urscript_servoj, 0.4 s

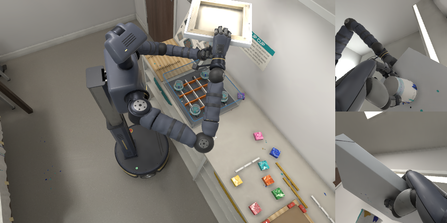R joints 80 43 -56 111 -115 -4 -154, 506 5 641, 37 92 -10, 0 11 99, 0, tips 16 32 122, 20 46 123, 6 45 122, -13 47 121, -28 49 109. L joints 48 27 -48 86 14 62 -107, 541 73 505, 0 1 100, 18 98 -1, 44, tips 15 -13 124, 24 -72 125, 6 -72 125, -10 -42 56, -22 -42 51. Torso joints 804. Base. Camera 88 -720 1274, 12 48 -87, 97 -24 0
servoj([1.3990, 0.7451, -0.9820, 1.9434, -2.0003, -0.0710, -2.6841]) # right
rq_move(255) # right
set_thumb([0.016, 0.032, 0.122]) # right
set_index([0.020, 0.046, 0.123]) # right
set_middle([0.006, 0.045, 0.122]) # right
set_ring([-0.013, 0.047, 0.121]) # right
set_little([-0.028, 0.049, 0.109]) # right
servoj([0.8322, 0.4682, -0.8322, 1.4976, 0.2516, 1.0848, -1.8606]) # left
rq_move(138) # left
set_thumb([0.015, -0.013, 0.124]) # left
set_index([0.024, -0.072, 0.125]) # left
set_middle([0.006, -0.072, 0.125]) # left
set_ring([-0.010, -0.042, 0.056]) # left
set_little([-0.022, -0.042, 0.051]) # left
set_torso([0.804])
set_base([0.000, 0.000, 0.0000])

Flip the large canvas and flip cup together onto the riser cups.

servoj([1.3824, 0.7356, -0.9657, 1.9425, -2.0028, -0.0727, -2.6931]) # right
set_thumb([0.019, 0.061, 0.110]) # right
set_index([0.019, 0.026, 0.112]) # right
set_middle([0.005, 0.039, 0.118]) # right
set_little([-0.028, 0.048, 0.109]) # right
servoj([0.8319, 0.4694, -0.8321, 1.5003, 0.2517, 1.0833, -1.8609]) # left
rq_move(177) # left
set_thumb([0.015, -0.023, 0.123]) # left
set_index([0.023, -0.068, 0.125]) # left
set_middle([0.007, -0.068, 0.124]) # left
set_ring([-0.010, -0.042, 0.057]) # left
set_little([-0.021, -0.042, 0.051]) # left
set_base([0.000, 0.000, -0.0003])
